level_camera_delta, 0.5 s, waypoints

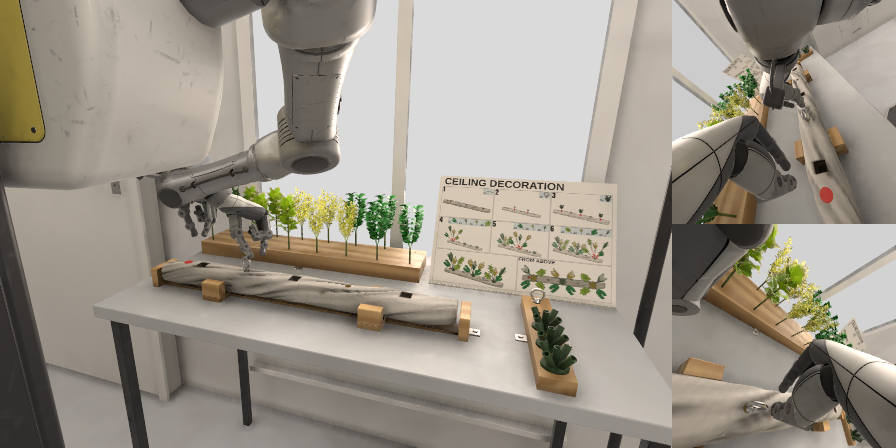R -194 324 898, 22 94 -26, 77 -1 64, 7, tips 16 34 134, 17 67 135, 7 47 80, -11 43 71. L -355 298 980, 0 100 0, -100 0 3, 1, tips 16 -38 135, 17 -63 136, 7 -47 80, -11 -44 72. Base. Camera 397, 0 27 96, 100 0 0

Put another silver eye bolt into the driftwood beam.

R638500499500486501499t501501499i500500500m500500500r500500499 L617499426500500500501t500500500i500499501m500500501r500500500 B500500500
